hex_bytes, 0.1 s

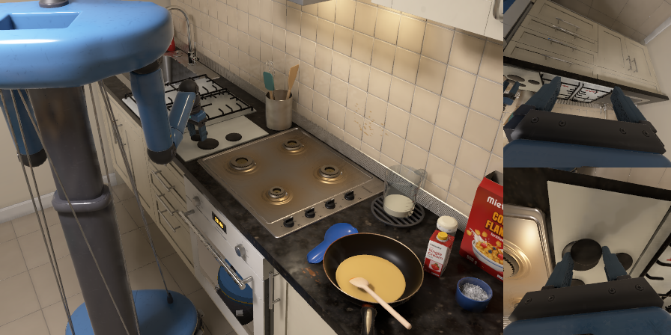R -245 1002 1790, 8 99 11, -77 -1 64, 54. L -798 868 1807, 40 79 46, -71 -5 70, 94. Base. Camera 1066, -1 55 84, 100 2 0

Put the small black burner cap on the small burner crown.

8186E27FD8197F788686C800800800800800800000800800800
